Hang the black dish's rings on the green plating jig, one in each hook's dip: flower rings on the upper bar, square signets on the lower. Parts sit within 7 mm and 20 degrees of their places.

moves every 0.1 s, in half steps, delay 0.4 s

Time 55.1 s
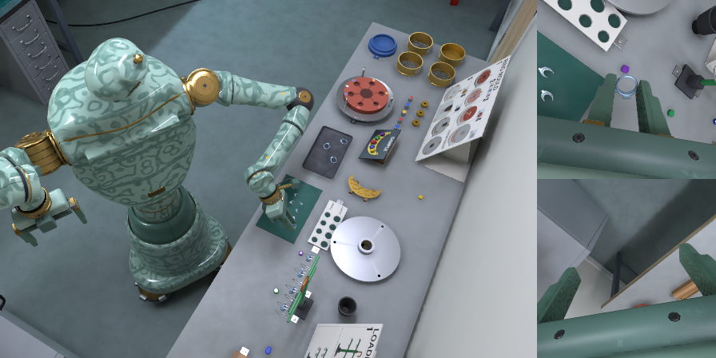C559 R379756365500600500587500549110e314732360 L523837404551577463486465407024e529782487

L461496378509516445500e428514377
L468494378509514445500e422502385
L475492389511512449500
L481492404510508456500
L487494425509504464500
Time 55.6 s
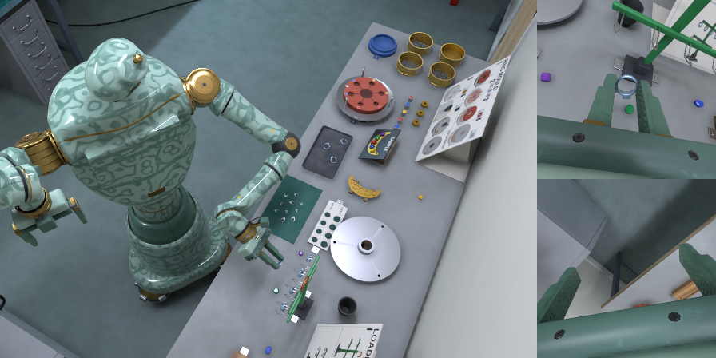C559 R379756365500600500587500549110e314732360 L512836372572552454455484412024e517795454

L492494444507504473500
L498498471504502486500
hold
L505502503
hold
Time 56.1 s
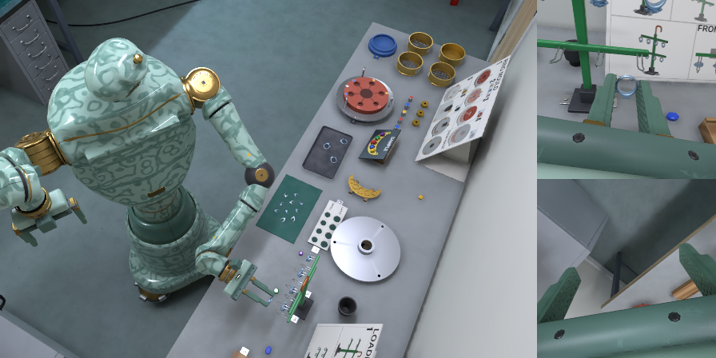C559 R379756365500600500587500549110e314732360 L506833344584523451447512416024e497795429

hold
hold
hold
hold
hold
